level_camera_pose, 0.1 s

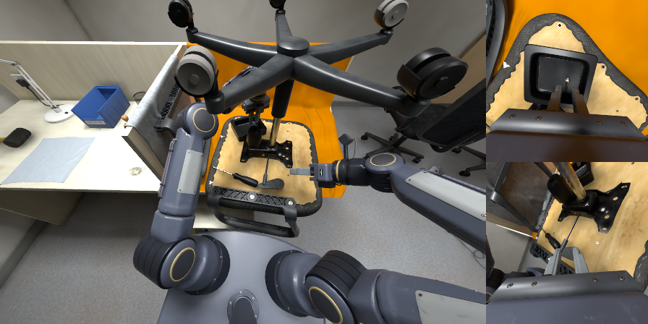R 177 454 285, -64 64 42, 77 52 37, 24. L 50 509 601, -4 100 4, 90 2 43, 20. Base. Head 9 54. Camera 649, 0 81 58, 100 0 0
R544613321436564542577552537024 L512627400496600504590502543020 B500500500 E500500

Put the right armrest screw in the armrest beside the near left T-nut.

L513628399499600499596501529020
